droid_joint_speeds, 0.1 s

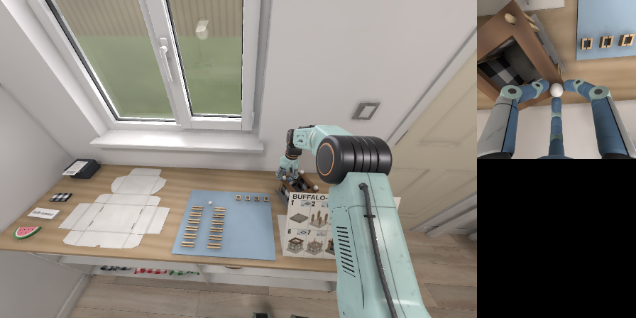R joints 0 48 69 0 55 -56, 614 6 145, 1 1 -100, 56 83 1, 28, tips 0 -22 147, 19 11 147, -18 11 146. Torso joints 284. Base. Camera 54 215 790, 73 5 -69, 6 -100 0

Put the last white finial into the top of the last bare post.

[0.00, 0.00, 0.00, 0.00, 0.00, 0.00, 0.77, 0.000, 0.000, 0.000, 0.000, 0.000, 0.000, 0.000, 0.000, 0.000, 0.000, 0.000, 0.000, 0.00]
